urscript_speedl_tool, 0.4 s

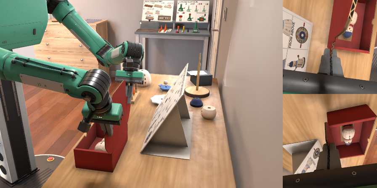R -105 436 744, 8 91 41, -98 0 21, 2. L -55 436 992, -9 91 -41, -98 0 21, 2. Base. Camera 615, 0 38 93, 100 0 0

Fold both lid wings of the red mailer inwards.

speedl(in_tool([-0.002, 0.013, 0.001, 0.15, 0.00, 0.34]), a=5) # right
rq_move(254) # right
speedl(in_tool([0.002, 0.013, 0.000, 0.16, 0.00, -0.35]), a=5) # left
rq_move(254) # left
set_base([0.000, 0.000, 0.000])
